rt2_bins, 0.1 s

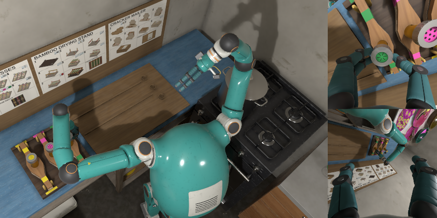R 181 36 636, 0 67 -75, -64 57 51, 126, tips 0 -75 146, 12 74 147, -12 74 147. L 347 524 142, -2 0 -100, 20 98 -1, 39, tips 0 28 145, 12 -28 146, -12 -27 146. Base. Camera -459 524 1600, 46 -31 -83, -37 -92 13

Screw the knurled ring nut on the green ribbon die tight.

0 128 128 128 128 128 128 0 128 128 128 128 128 128 128 128 128 128 128 127 128 127 83 206 128 128 128 128 128 128 128 128 128 128 128 128
